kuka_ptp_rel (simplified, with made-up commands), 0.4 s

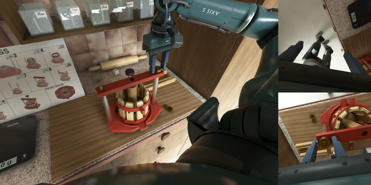R joints 118 77 -102 117 -78 100 48, 369 -350 1144, 1 0 -100, 13 99 1, 40. L joints 134 71 -94 127 -55 111 -78, 282 281 1244, 0 0 -100, 65 -76 0, 110. Torso joints 480. Base. Head -38 45. Camera 94 -50 1411, 56 -44 -70, -61 -79 0

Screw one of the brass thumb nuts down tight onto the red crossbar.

R: PTP_REL {A1 -0.74, A2 -0.08, A3 0.69, A4 -0.10, A5 -0.06, A6 0.26, A7 -43.85}
